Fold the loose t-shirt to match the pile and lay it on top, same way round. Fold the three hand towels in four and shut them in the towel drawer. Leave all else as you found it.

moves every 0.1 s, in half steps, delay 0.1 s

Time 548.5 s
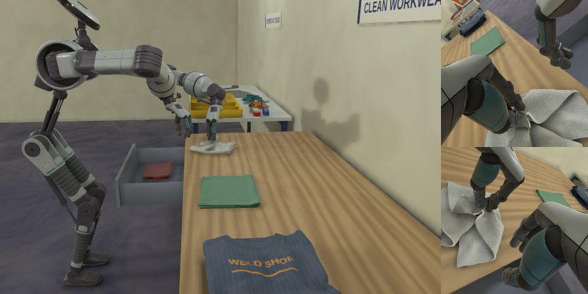C517 R454622745503600498570497429042t521527653i530589655m506589655e425522660 L490626743500600496504504600000t519457654i534439654m507435655e419555850

R526522545500514500500e522518561 L522500492
R527520541500514500500e518518556 L521500494502498500500
R526518539500512500500e515518551 L519500495502498500500
R519516530500510498500 L515500497500498500500
R514512523500506498500 L511500498
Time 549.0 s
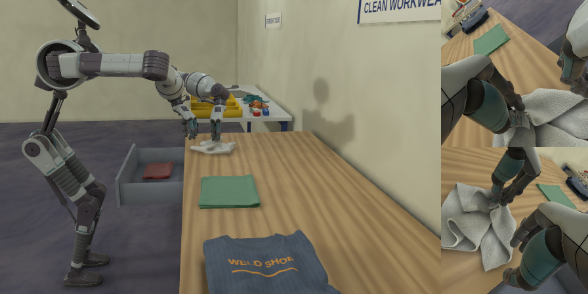C517 R460627756502600497561497421042t521527653i530589655m506589655e431528675 L496626741500600497503503600000t519457654i534439654m507435655e420555845

L506500499
R503500505500502500500
hold
hold
R509508497500492500500t500502500i500498500m500498500
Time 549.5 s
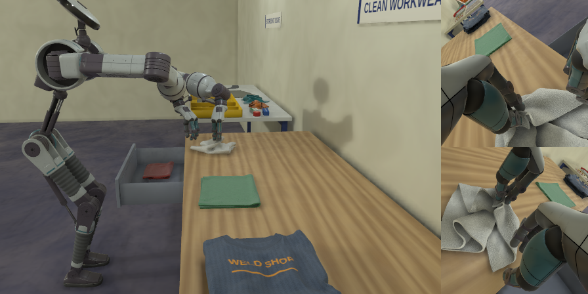C517 R462628758502600497558497419042t521527653i530589655m506589655e432530679 L497626741500600496502504600000t519457654i534439654m507435655e421555844

R519516497500484500500t500503500m500499500
R525522496500480500500t501511498i500494499m500496499
R525522494500480500500t500502500i500498500m500498500
R523520494500480498500t501506499i500496499m500497499
R521518496502482498500t500496501i500501500m500500501
